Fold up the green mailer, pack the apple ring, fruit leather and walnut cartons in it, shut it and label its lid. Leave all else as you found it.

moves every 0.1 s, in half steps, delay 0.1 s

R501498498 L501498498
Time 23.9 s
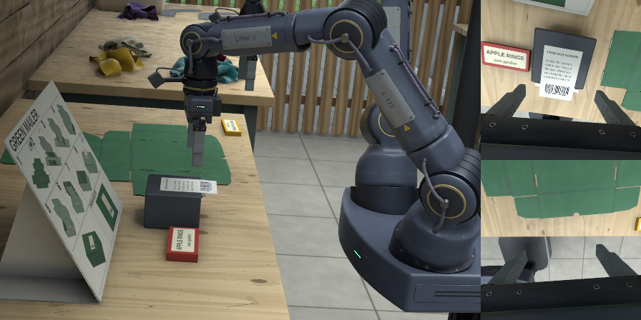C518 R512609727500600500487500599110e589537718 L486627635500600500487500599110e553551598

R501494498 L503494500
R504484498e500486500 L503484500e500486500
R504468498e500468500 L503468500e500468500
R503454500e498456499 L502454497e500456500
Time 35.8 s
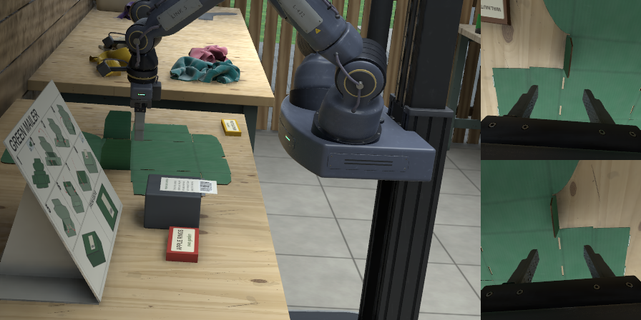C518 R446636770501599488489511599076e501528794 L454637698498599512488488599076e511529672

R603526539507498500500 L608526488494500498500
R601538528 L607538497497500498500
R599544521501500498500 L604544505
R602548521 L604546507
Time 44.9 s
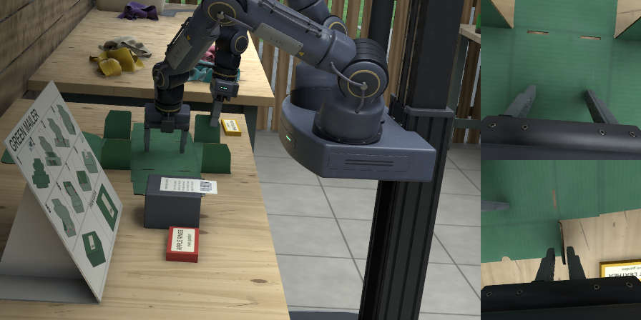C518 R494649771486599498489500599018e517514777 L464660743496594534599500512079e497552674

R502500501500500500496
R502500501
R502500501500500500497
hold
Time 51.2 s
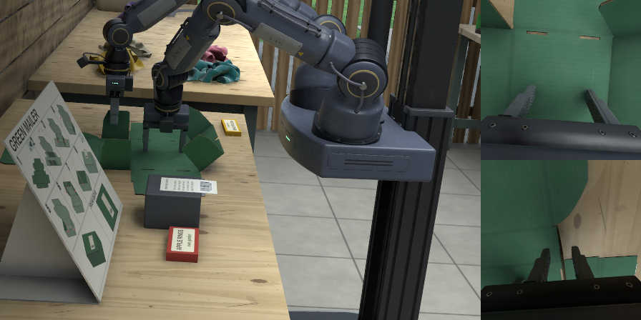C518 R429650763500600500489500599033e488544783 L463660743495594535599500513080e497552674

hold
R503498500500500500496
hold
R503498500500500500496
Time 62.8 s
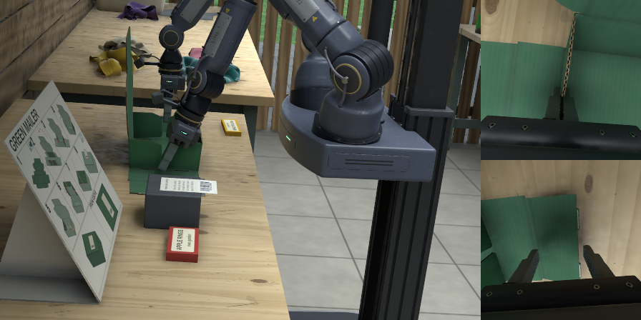C518 R461656800501600493492507599070e503531809 L465660706461592496489499599003e515533714

R503496475
R504468468497500500500
R505452464496500499496
R505450456493500500500
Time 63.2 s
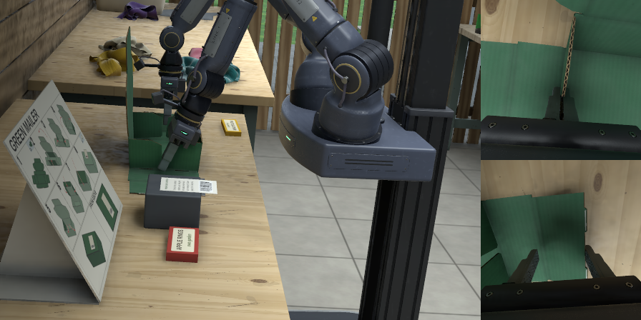C518 R461655796500600492493508599071e502531808 L465660706461592496489500599003e515533714

R506456455493500500500
R505470459498500499500
R505484469507500500496
R502494487514500501500
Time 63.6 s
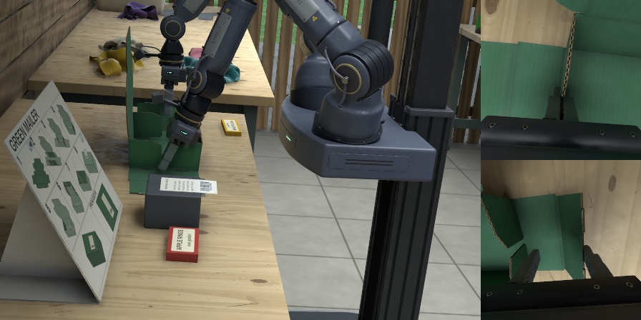C518 R462647789501600491493509599063e506526805 L465660706461592496489500599003e515533714

R502498504516500502496
R500500507512500501500
R500498503504500501496
R501498498
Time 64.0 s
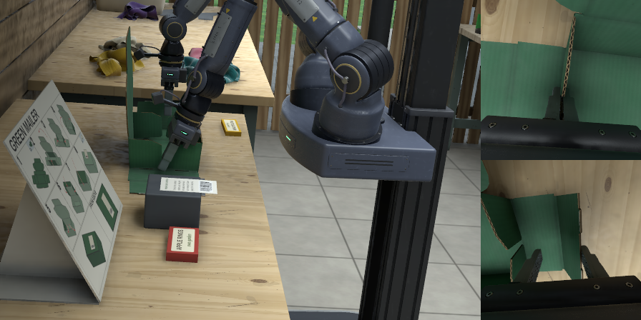C518 R462647789500600500492500600056e506524799 L465660706461592496489499599003e515533714

R501498498500500500496
hold
R501500498500500500496
hold
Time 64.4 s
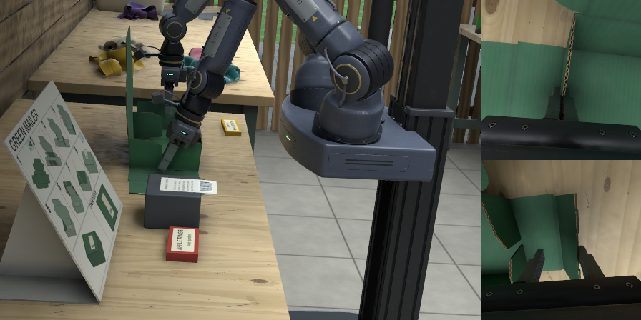C518 R462647789500600500492500600048e506524799 L465660706461592496489499599003e515533714

R502500497500500500496
hold
R502500497500500500496
hold
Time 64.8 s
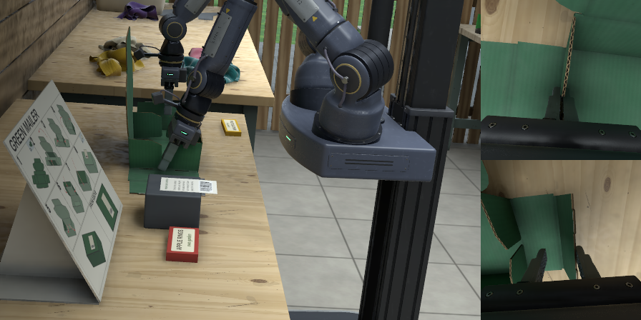C518 R462647789500600500492500600045e506524798 L465660706461592496489499599003e515533714

R501500498500500500496
hold
R501498498499500502496
hold
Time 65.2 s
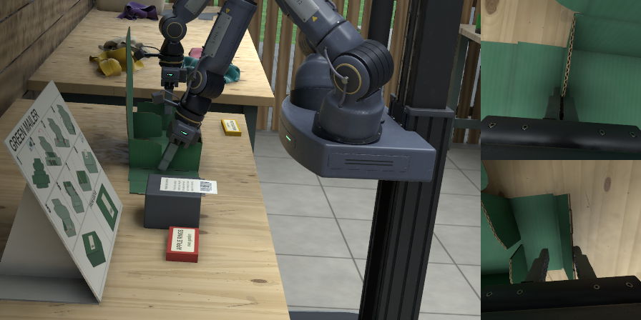C518 R462647789500600500492500600034e506524798 L465660706461592496489499599003e515533714

R501500498500502500496
hold
R501500496500500500496
hold
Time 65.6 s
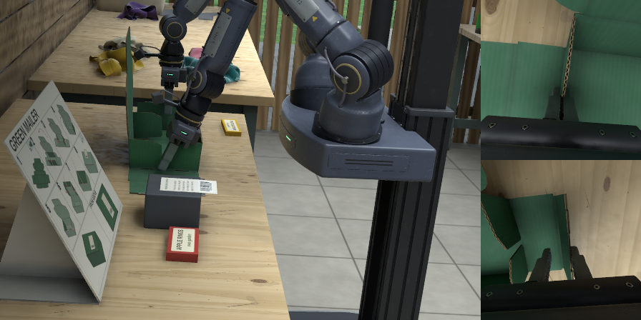C518 R462647789500600500493500600030e506524799 L465660706461592496489499599003e515533714

R501498498500500500496
hold
R501500498500500500496
hold
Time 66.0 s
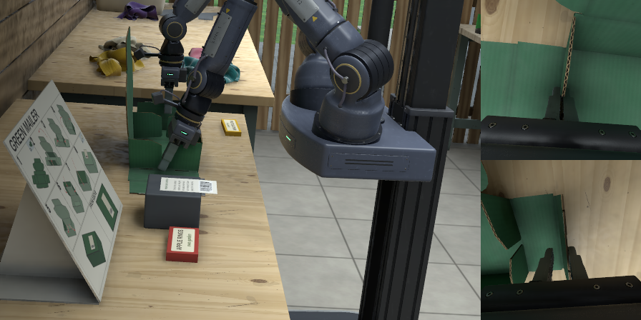C518 R462647789500600500493500600019e506524799 L465660706461592496489499599003e515533714

R501500498500500500496
hold
R501500498500500500496
hold
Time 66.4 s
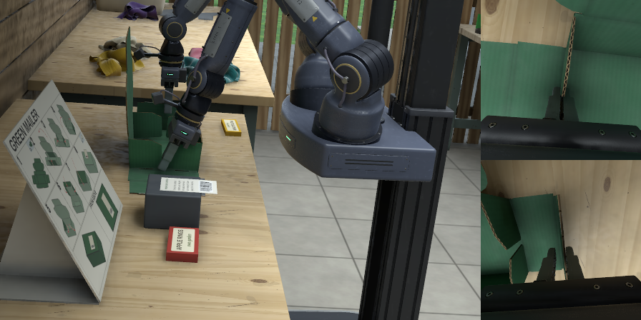C518 R462647789500600500493500600015e506524799 L465660706461592496489499599003e515533714

R501498496500500500497
hold
R501498498500500500497
R501500498
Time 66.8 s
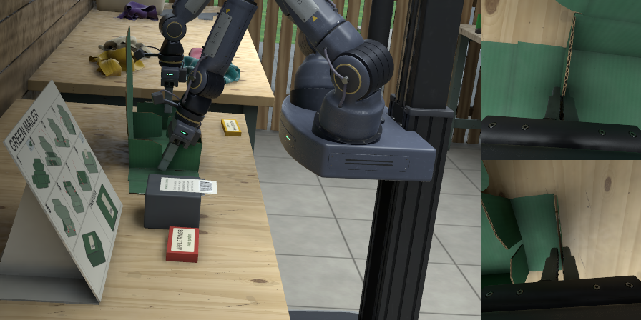C518 R462647789500600500493500600003e506524799 L465660706461592496489499599003e515533714

hold
hold
R502480494
R503460490
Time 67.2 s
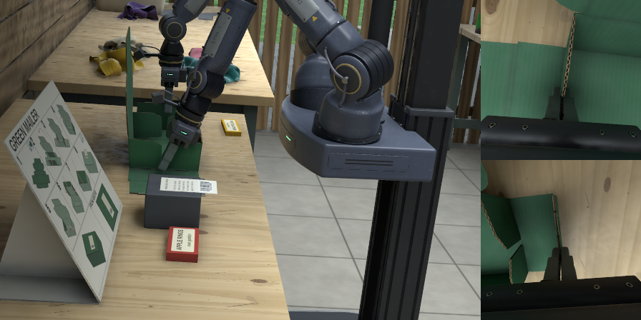C518 R462647789500600500492500600002e506524798 L465660706461592496489500599003e515533714

R503446480
R504446471
R505448459
R505452449
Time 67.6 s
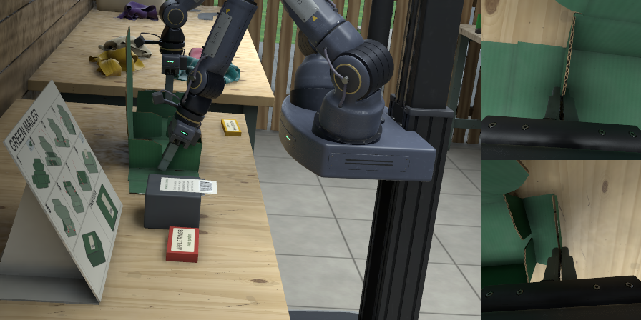C518 R462636785500600501492499600002e511519798 L465660706461592496489499599003e515533714

R506460442
R506470438
R506482438
R505490444496502502531
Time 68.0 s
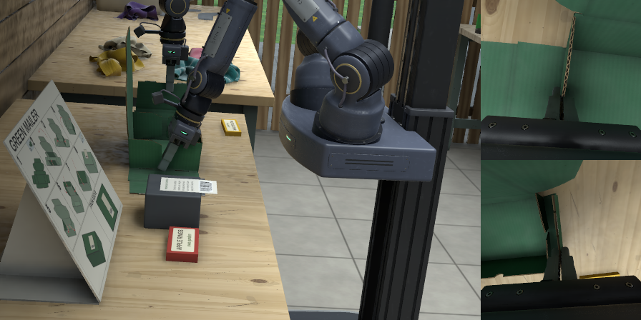C518 R463628775501600501492499600002e516516794 L465660706461592496489500599003e515533714

R503498462
R501498486
R497476518
R493454550497500500530
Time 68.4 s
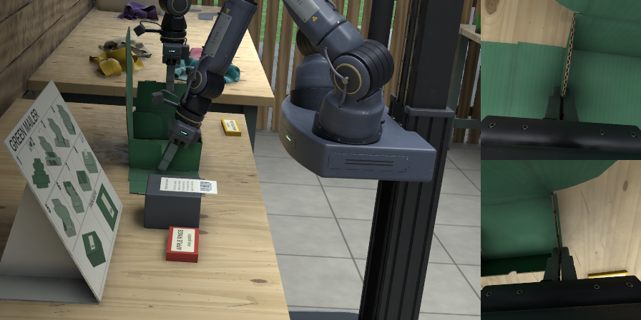C518 R463627769500600501492499600008e516515791 L465660706461592496489499599003e515533715

R493464580
R491492596
R491510603500500500497
R490516600
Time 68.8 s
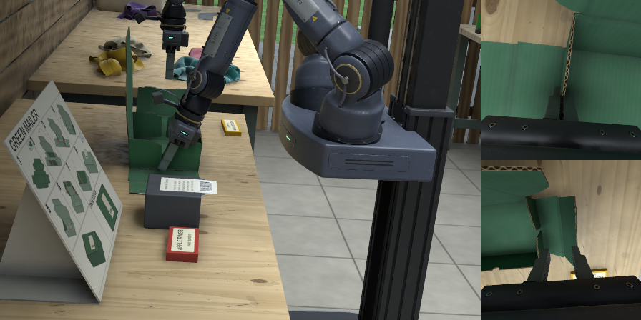C518 R462622787500600499492501600030e521513799 L465660706461592496489499599003e515533714

R493536587
R496560572
R497584540
R501586508502502501515
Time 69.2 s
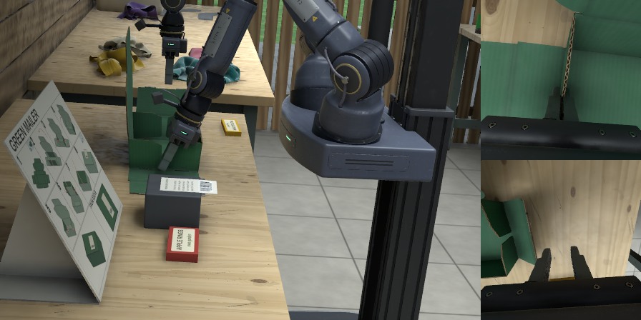C518 R460631804500600499492501600030e518517805 L465660706461592496489500599003e515533714

R504548471
R506494445502500501529
R508462429
R508456422
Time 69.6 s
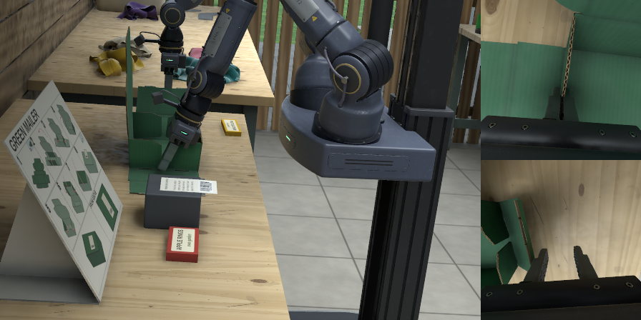C518 R461638797500600500493500600047e511521803 L465660706461592496489499599003e515533715

R509458417
R508466416
R508482419
R508500422499500502500
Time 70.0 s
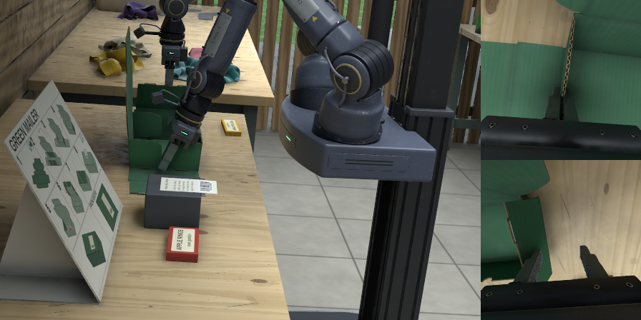C518 R462630781500600500493500600059e515516796 L465660706461592496489499599003e515533714

R507522430498500509500
R501538441498500516500
R495546459498500523500
R490550473497500530500
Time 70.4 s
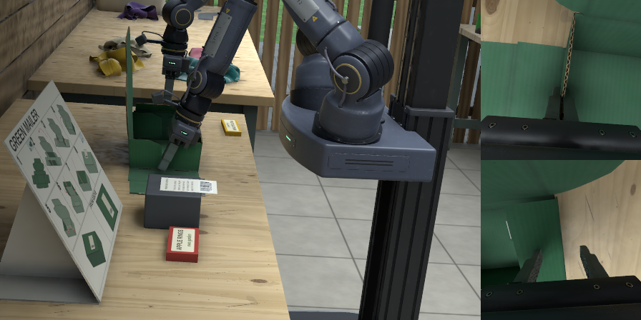C518 R462635768494600500493500600059e513517788 L465660706461592496489500599003e515533715

R491552486496500532500
R490554493496500532500
R489554502496500532500
R490548507497500530492
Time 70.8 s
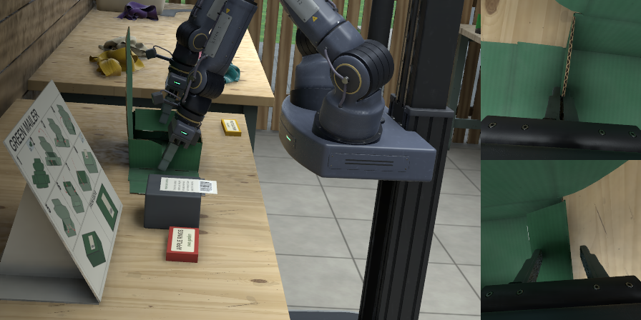C518 R460646765472596498493500600059e510519776 L465660706461592496489500599003e515533714

R492544511499500522500
R494538511499500514460
R498528509500498507460e481530468
R501514506498498503460e486516492
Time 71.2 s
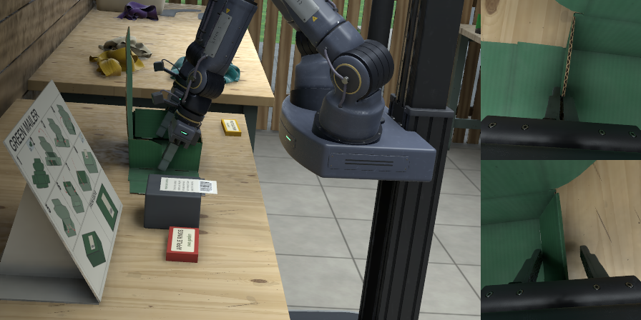C518 R458656766456590496493501600053e505527761 L465660706461592496489499599003e515533715

R502506504496500499460e488504519
R501500508494500498467e489498534
R500496510491498498500e492496541
R501496508493498500500e493496540
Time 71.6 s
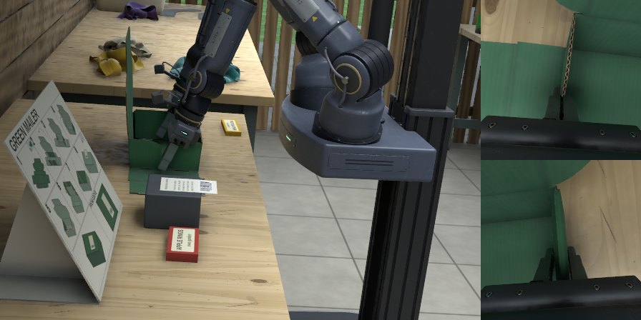C518 R458657766457590491491506599021e503529763 L465660706461592496489499599003e515533715

R500496507
R502494501497500500500
hold
hold
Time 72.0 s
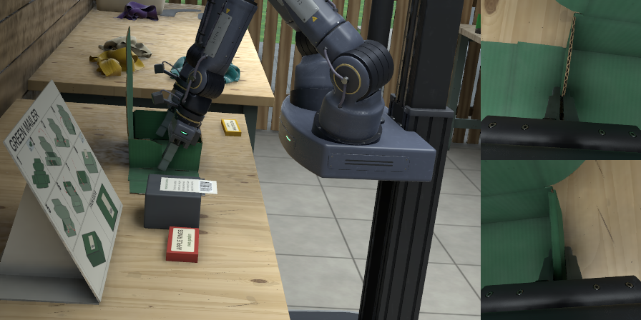C518 R458657767457590491491506599011e502529766 L465660706461592496489499599003e516533715

hold
R501496498
hold
hold
